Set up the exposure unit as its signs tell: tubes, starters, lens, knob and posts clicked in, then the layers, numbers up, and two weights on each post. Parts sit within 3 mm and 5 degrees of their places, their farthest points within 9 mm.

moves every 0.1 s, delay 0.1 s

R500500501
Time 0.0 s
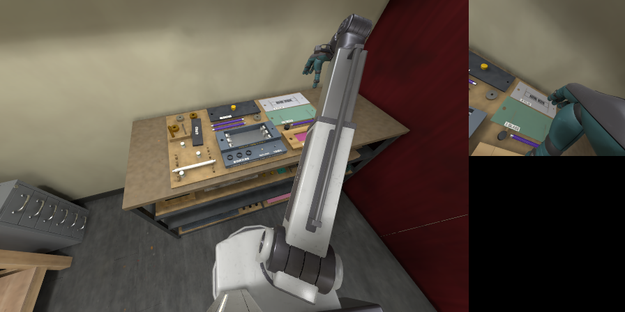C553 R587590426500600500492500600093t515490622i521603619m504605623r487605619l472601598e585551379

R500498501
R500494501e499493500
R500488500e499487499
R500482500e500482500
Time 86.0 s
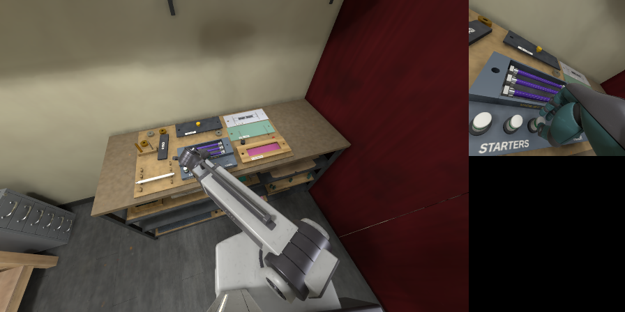C553 R454686378500600500523500597010t515534622i524559622m506560623r491531579l481532571e469632333

Rt500504500i500497499m500497500
Rt501510496i499494498m500494497r500499498l501500499
Rt499500500i500499500m500499500r500500499l501500500
Rt500504498i500501500m500498499
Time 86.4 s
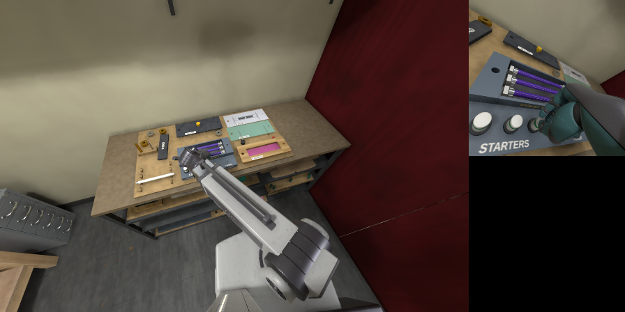C553 R454686378500600500523500597000t516541621i523555621m506554622r491531578l482532570e469632333

Rt502516492i498494498m499493496r500499497l501500498
Rt505532480i497484493m499483490r501499496l502499496
Rt505532479i497482493m499483490
Rt504521487i497487495m500489494r500499496l502500496
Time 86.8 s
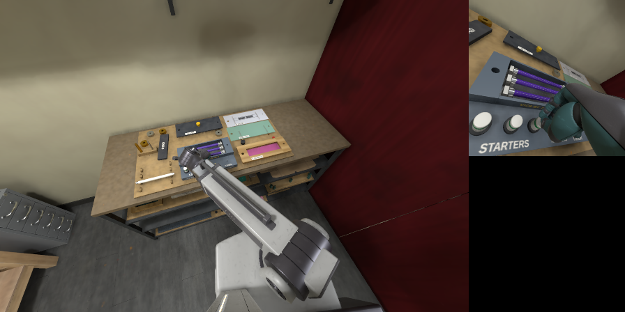C553 R454686378500600500523500597000t516550617i524554621m505548619r492530576l482531567e469632333

Rt502511494i498491497m500498499r500499496l501499496
Rt499488505i504501501m501511506r499501503l499502504
Rt499487505r500501503l499502505
R501501500499500500500t498488504i501503501
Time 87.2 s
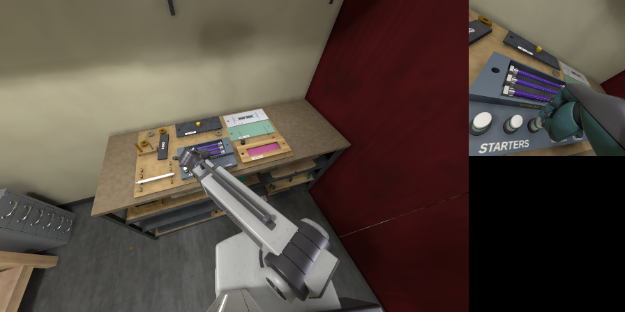C553 R454686378500600500523500597000t516548618i524556622m505549620r491530575l483531566e469632333

R500504500m500506502r500501502
R500507500499500500500i501500500m500501500
R500511500i500499500l500500501
R500515500499500501500m501502502
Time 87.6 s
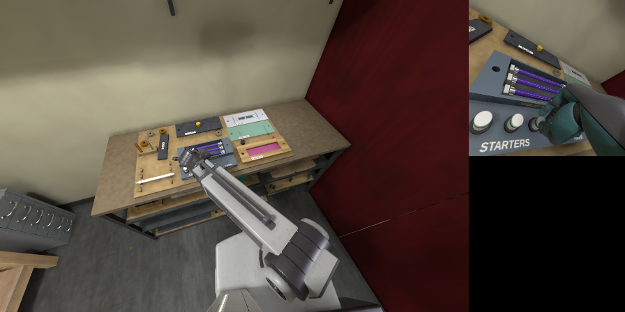C553 R454687378501600500523500597003t514538621i525558622m505554621r491532578l482533569e468633333

R500517500t501501499i499498499m501504502l500500502
Rt502511496i498493498m500499500r500499497l501499499
Rt503522491i497488496m500494498r500499496l501499497
Rt506534481i496482493m499487494
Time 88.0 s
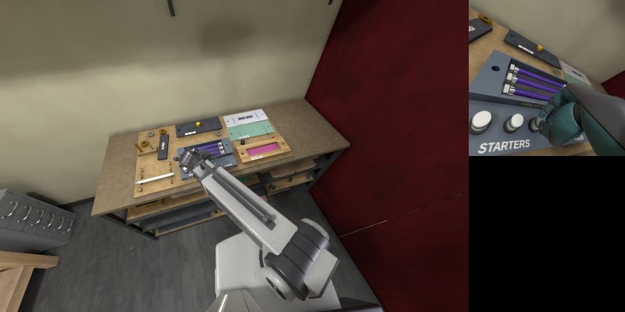C553 R458692379500600500522500598001t515538620i523554621m506554619r491531578l482532569e472638334

R500516500t508543470i495478489m499481490r500499496l501499496
R501514501t508539473i496478490m499487492
R502506501t507529483i498486494m499496497l501500499
R502496501t503506497i500502500m501512503r500500502l500501502
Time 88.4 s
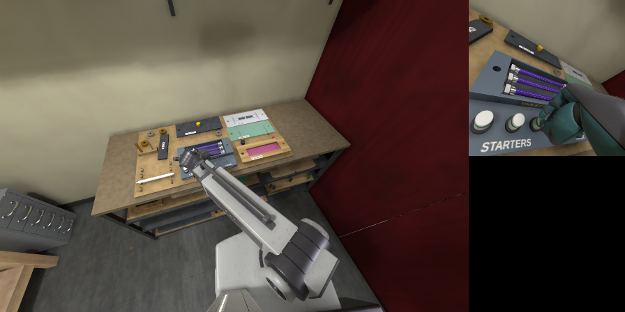C553 R453688379499600500523500597000t514541620i523554621m505546617r492530574l483531565e468634334

R504483503499502499500t501487502i501513502m501522506r500501503l500500502
R510475506500504500500t500482504i502517503m501520505l499500502
R526482514500507500500t499482504m501513503r500501503l500501502
R541495523500509500500l500501504
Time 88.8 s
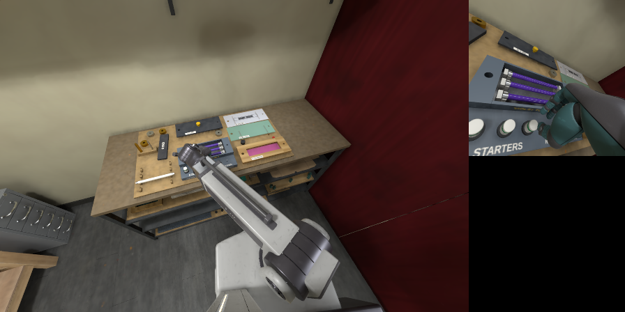C553 R457680380500600499527501596020t515531622i524566623m506566623r492531576l482531567e469628334

R547503527500510500500t500497500l500501504
R548506528500511500500
R548506528500511499500
R548506528500510499500
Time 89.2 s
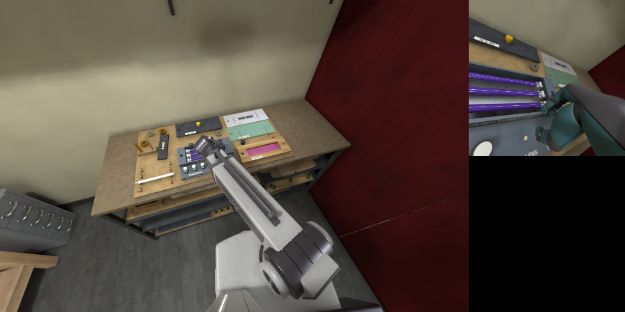C553 R477681391499600499542502591028t515526622i524569623m507569623r492531579l482532570e481628343

R549506529500510499500
R549506529500510500500
R548505528501510500500
R548505528501510499500
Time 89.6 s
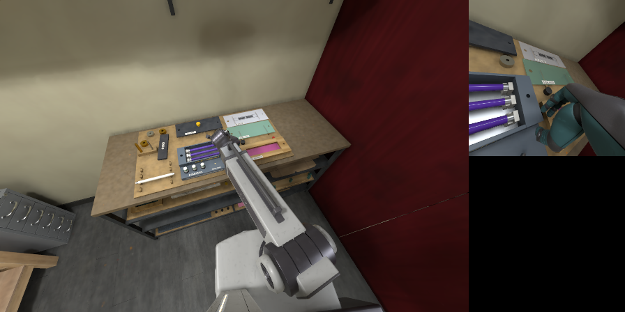C553 R497684403499600498555502584028t515526622i524569623m507569623r492531579l482532570e495630354

R548506528500511499500
R548506528500511499500
R549506529500510499500
R549506529500510499500
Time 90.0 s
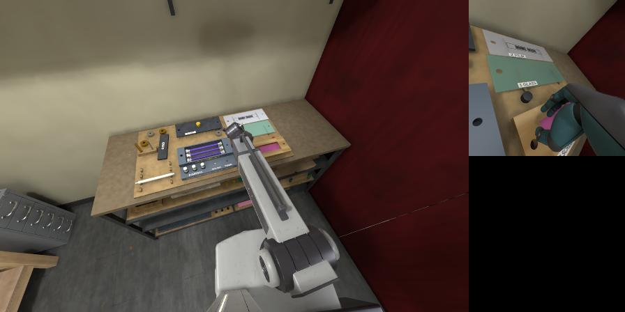C553 R518686414499600498567502574028t515526622i524569623m507569623r492531579l482532570e508632366

R548506528501510500500
R548506528501510500500
R548505528500511499500
R548505528500511499500
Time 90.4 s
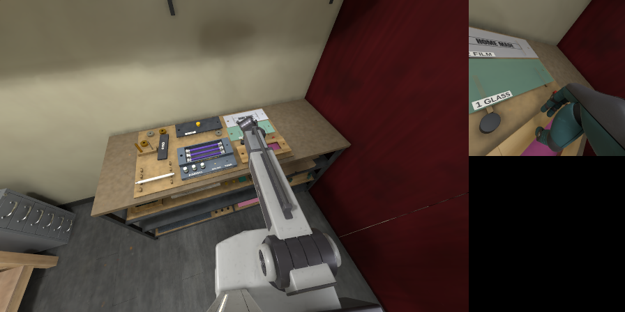C553 R536688425498600499576502565028t515526622i524569623m507569623r492531579l482532570e522634380

R548506528501510499500
R548506528501510499500
R547506528500510499500
R544507526500510500500
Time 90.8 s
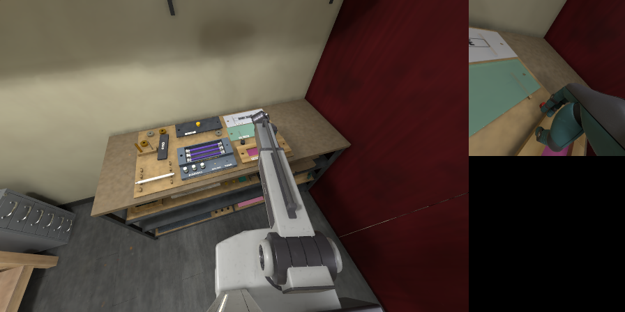C553 R559691438499600499586501550028t515526622i524569623m507569623r492531579l482532570e536636394

R531512518500508500500
R516516509500506499500
R505512503
hold
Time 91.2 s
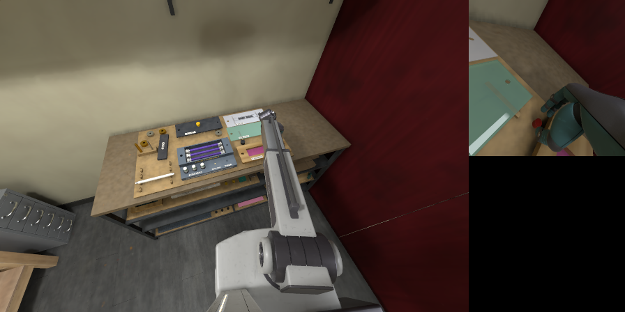C554 R574701445499600499591502542028t515526622i524569623m507569623r492531579l482532570e550645406

hold
hold
R500500501
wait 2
R500500501
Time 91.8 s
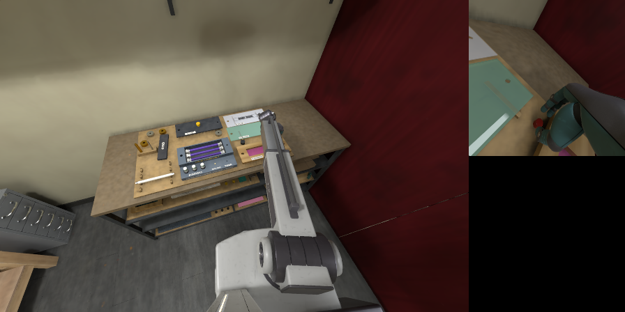C554 R574701445499600499591501542028t515526622i524569623m507569623r492531579l482532570e550646406

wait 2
R500500500
hold
R500504500501501500500
R500510499501501501500
R501513498
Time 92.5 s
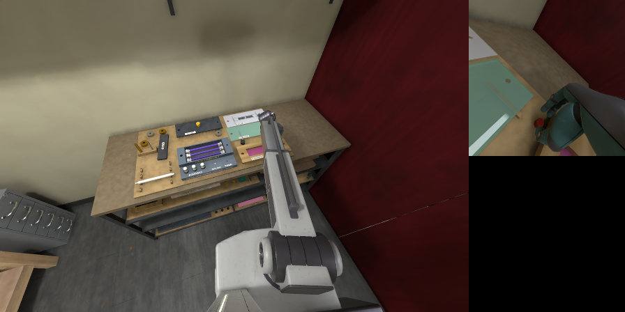C554 R574702445499600500591501541028t515526622i524569623m507569623r492531579l482532570e549647406

R501512499
R500509500
hold
hold
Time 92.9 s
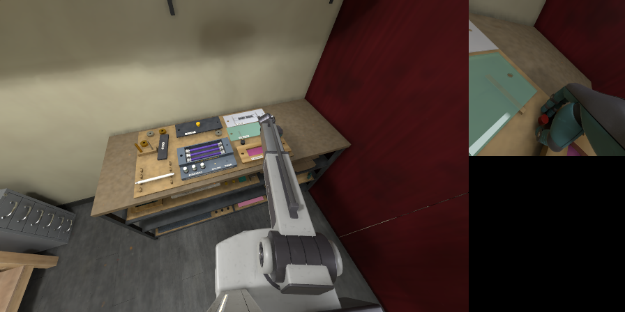C554 R574707445499600500591501541028t515526622i524569623m507569623r492531579l482532570e550651405

hold
hold
hold
R501500500
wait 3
Rt500504500i500494500m500496500
Rt500506500i500493500m500495500
Ri500493499m500495500
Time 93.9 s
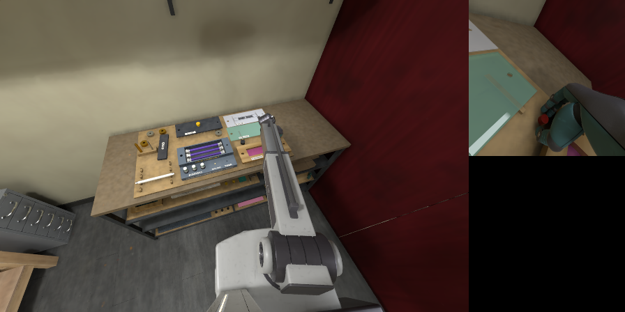C554 R574707444499600500591501541027t515527622i524568623m507568623r492531579l482532570e550651405

Rt500505500i500494499m500495500
Rt500505500m500495500
Rm500495500
Rt500503499i499501500m500498499r500500499
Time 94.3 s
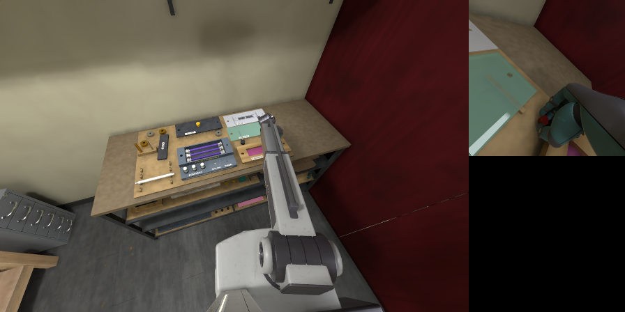C554 R574707444499600500591501541013t515533622i524560622m507562623r492531579l482532570e550651405

Rt501510496i499498500m499496498r500499496l501500498
Rt502516493i498494499m499493496l501499496
Rt502516493i499492498m499491496r500499496l502499496
Rt501516494i498490498m500490496r500499496l501499496
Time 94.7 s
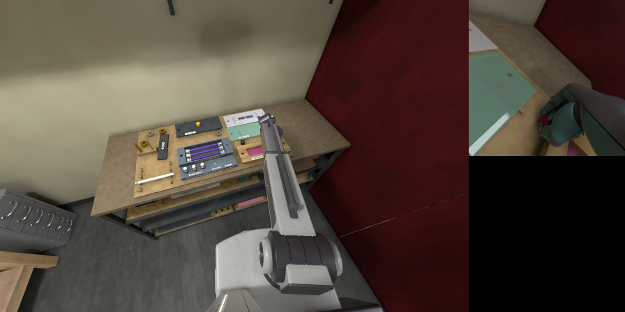C554 R574707444499600500591501541011t515535622i524561623m506561623r492531577l482532569e550651405

Rm500490496r500499496l501499496
Rr500499496l501499496
Ri499492498r500499496l501500496
Ri499493498r500499496l501500496
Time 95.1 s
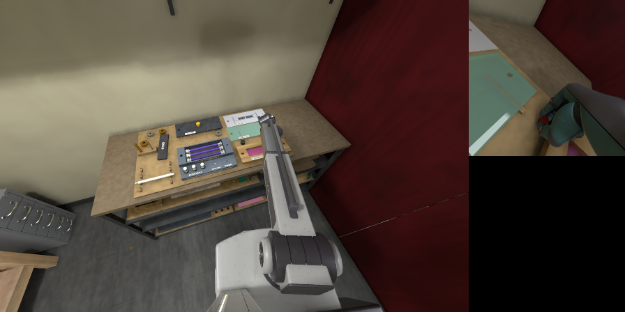C554 R574707444499600500591501541009t515535622i523559622m506560623r492530572l483531563e550651405

R500496500
R500488500r500499496l500500497
R497478498500498500500
R490469494500495500500r500500496
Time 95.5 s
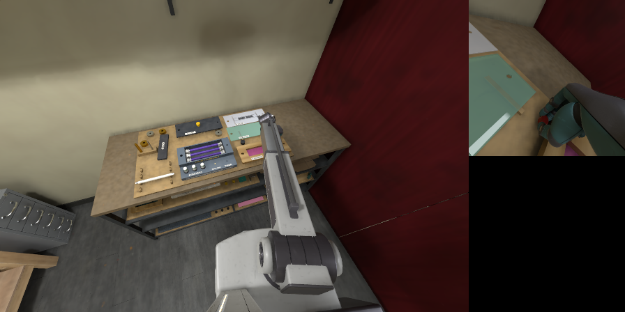C554 R574705444499600500591501541009t515535622i524559622m506560623r492529569l484530559e550649405

R479469487500493500500
R467480479500492500500
R459490474500492500500t501517493r500500497
R457495473499492500500
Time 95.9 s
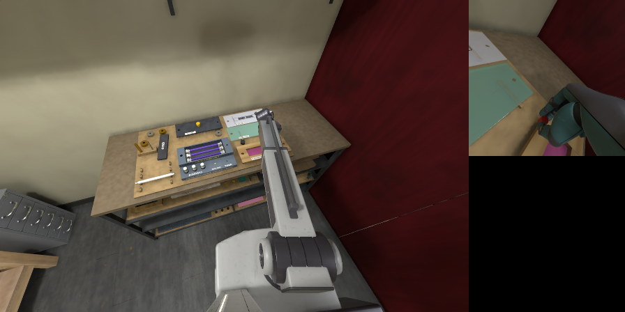C554 R565693439499600500587501549009t515535622i523559622m506560623r492529566l483531557e543639397

R456496474499492500500
R456496474500493501500
R456496473500493501500
R456497473499493501500
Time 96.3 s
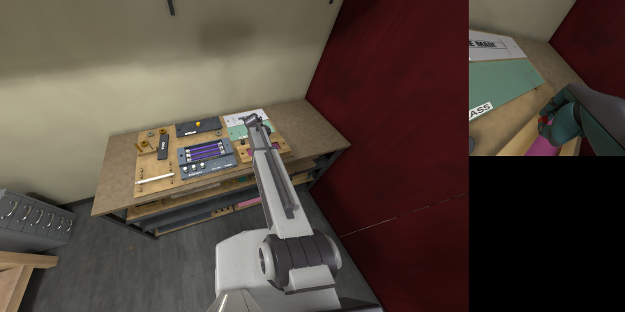C553 R545686428499600500582501557009t515535622i523559622m506560623r492528565l483531557e525632383

R456497473499493501500
R456496473500492500500
R457496473500492500500
R457496474499493501500
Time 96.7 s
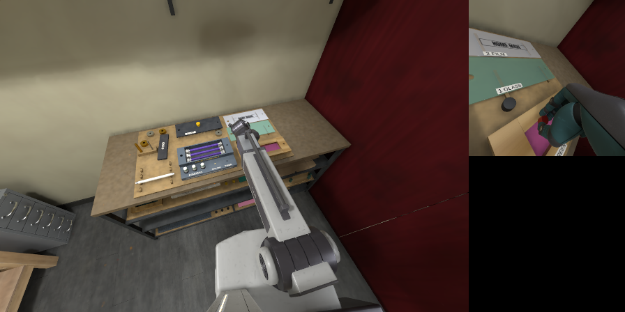C553 R525685416499600500575501566009t515535622i523559622m506560623r492528565l483531557e511631369

R456496474499493501500
R456496474499493501500
R457496473499493501500
R456496473500492501500
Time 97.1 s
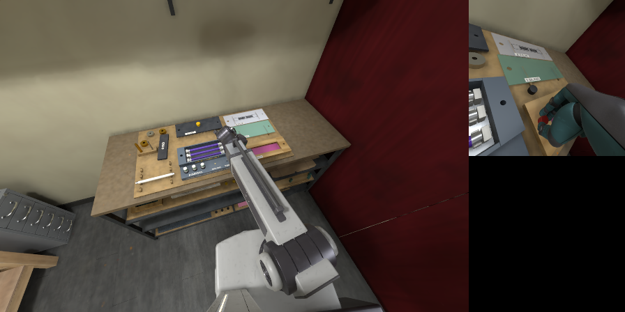C553 R504683402499600499567501575009t515535622i523559622m506560623r492528565l483531557e498629357

R457496474500492501500
R456496474499493500500
R458502475499492500500
R462512478499491501500
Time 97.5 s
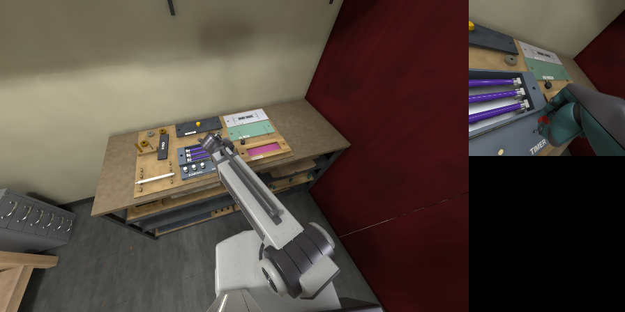C553 R484681390500600499558501582009t515535622i523559622m506560623r492528565l483531557e485628345

R472519484499492501500t500516493
R486521492500495501500
R496517498500497501500
R500508501
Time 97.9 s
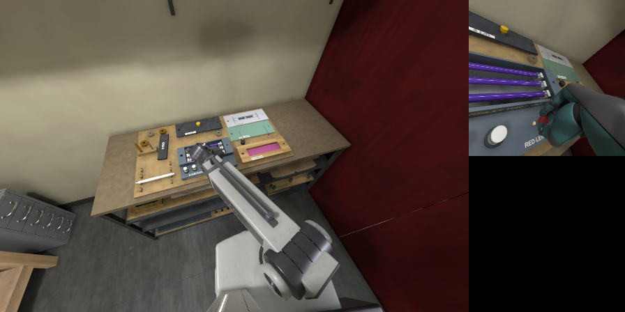C553 R472688383500600499549501587009t514535621i523559622m506560623r492528565l483531557e477633338

R501502501
hold
hold
Rt503516494
hold
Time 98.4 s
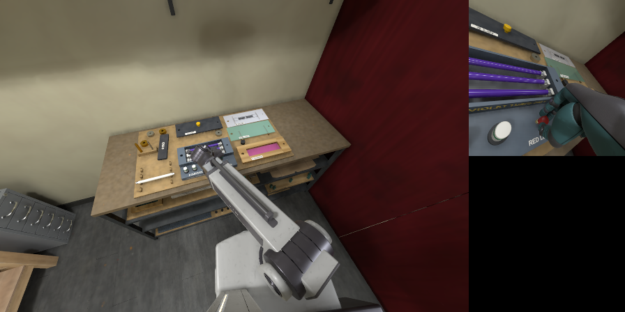C553 R472690383499600499548501588009t513535621i523558622m506560623r492528565l483531557e478635338

R502500502
hold
hold
hold
